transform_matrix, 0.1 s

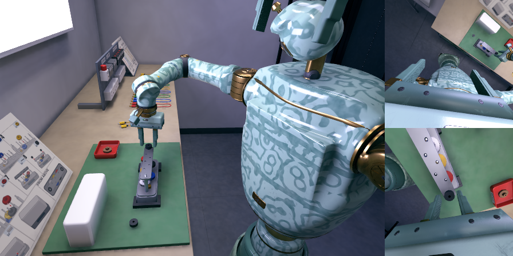R 390 -356 145, 1 0 -100, 85 -53 1, 38. L 298 107 595, 17 0 -99, 0 -100 0, 110. Base. Camera 594 389 631, -40 -78 -48, -90 44 4
right matrix: 0.529 0.849 0.009 0.390 0.849 -0.529 0.003 -0.356 0.008 0.006 -1.000 0.145; gripper: 0.038
left matrix: 0.985 0.004 0.172 0.298 0.004 -1.000 0.000 0.107 0.172 0.000 -0.985 0.595; gripper: 0.110
base: 0.000 0.000 0.000

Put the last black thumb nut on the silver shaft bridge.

right matrix: 0.280 0.960 0.004 0.406 0.960 -0.280 -0.001 -0.325 0.000 0.004 -1.000 0.156
left matrix: 0.985 0.004 0.172 0.298 0.004 -1.000 0.000 0.107 0.172 0.001 -0.985 0.595
